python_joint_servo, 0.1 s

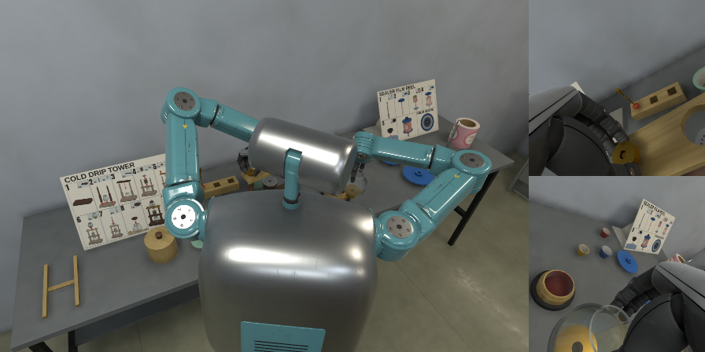R joints 110 52 -102 123 60 -87 95, 482 -239 322, 0 0 -100, 92 -38 0, 51, tips 15 12 125, 21 77 125, 4 78 125. L joints 129 18 -120 115 89 -90 141, 443 139 329, 0 0 -100, -61 -79 0, 21, tips 16 -27 124, 21 -64 125, 4 -62 125. Torso joints 352. Base. Camera -472 20 1104, 75 6 -65, 9 -100 2
right.servo_j([1.922, 0.912, -1.784, 2.148, 1.047, -1.520, 1.656])
right.gripper.move(0.051)
right.move_thumb(0.015, 0.012, 0.125)
right.move_index(0.021, 0.077, 0.125)
right.move_middle(0.004, 0.078, 0.125)
left.servo_j([2.257, 0.315, -2.103, 2.004, 1.555, -1.567, 2.457])
left.gripper.move(0.021)
left.move_thumb(0.016, -0.027, 0.124)
left.move_index(0.021, -0.064, 0.125)
left.move_middle(0.004, -0.062, 0.125)
torso.move(0.352)
base.move(0.000, 0.000, 0.000)

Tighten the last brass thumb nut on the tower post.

right.gripper.move(0.036)
right.move_thumb(0.014, 0.027, 0.124)
right.move_index(0.021, 0.068, 0.124)
right.move_middle(0.005, 0.072, 0.124)
left.servo_j([2.282, 0.397, -2.117, 2.118, 1.410, -1.458, 2.284])
left.gripper.move(0.006)
left.move_thumb(0.017, -0.050, 0.117)
left.move_index(0.020, -0.048, 0.120)
left.move_middle(0.005, -0.056, 0.122)
